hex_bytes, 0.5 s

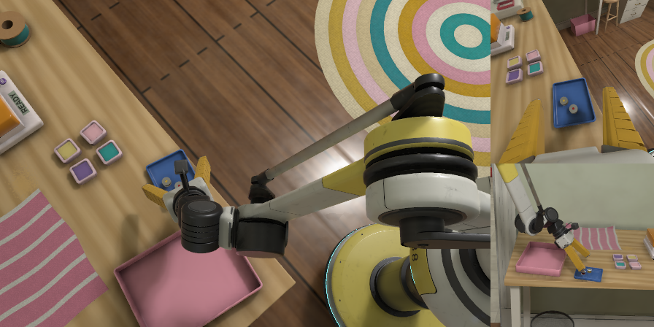R -161 901 309, -32 73 60, 88 0 47, 111. Camera 964, 0 94 35, 100 0 0

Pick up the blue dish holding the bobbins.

7287C19E28128047EC001
